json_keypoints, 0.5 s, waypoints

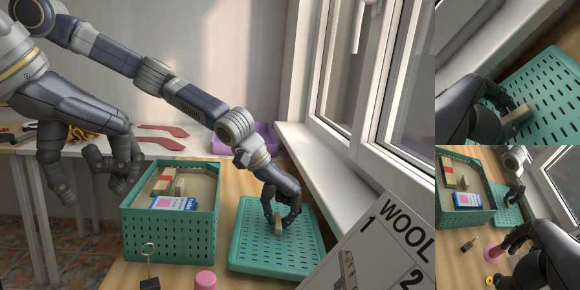R 402 -220 253, 0 0 -100, 71 71 0, 38, tips 15 20 124, 24 73 126, 7 73 125, -10 40 66, -22 39 60. L 676 48 54, 0 0 -100, -99 12 0, 12, tips 15 -31 124, 24 -58 125, 6 -58 125, -10 -40 61, -21 -40 55. Base. Camera 560 -504 403, -5 95 -30, 100 6 2
{"right": {"points": [402.5, -220.3, 372.5, 381.6, -240.5, 252.6, 422.5, -199.8, 252.5], "thumb": [15.1, 20.3, 124.5], "index": [24.0, 73.2, 125.7], "middle": [6.5, 72.9, 125.3], "ring": [-10.2, 40.1, 65.7], "little": [-21.6, 38.8, 59.7]}, "left": {"points": [676.0, 47.2, 173.5, 660.4, 49.5, 53.5, 691.8, 45.6, 53.5], "thumb": [15.4, -31.2, 123.8], "index": [23.8, -57.9, 125.3], "middle": [5.9, -57.9, 125.5], "ring": [-9.6, -40.0, 60.9], "little": [-20.9, -39.9, 55.1]}, "base": [0.0, 0.0, 0.000]}

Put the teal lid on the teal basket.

{"right": {"points": [402.5, -220.0, 372.5, 381.6, -240.4, 252.6, 422.5, -199.7, 252.4], "thumb": [15.3, 20.4, 124.5], "middle": [6.5, 72.8, 125.2], "ring": [-10.3, 39.8, 65.8], "little": [-21.2, 38.9, 59.5]}, "left": {"points": [675.7, 47.3, 182.3, 665.8, 49.0, 62.3, 685.6, 46.5, 62.3], "thumb": [16.3, -41.4, 120.5], "index": [22.7, -52.1, 123.5], "middle": [5.6, -52.5, 123.2], "ring": [-9.6, -40.9, 57.1], "little": [-21.2, -40.7, 52.5]}, "base": [0.0, 0.1, 0.000]}
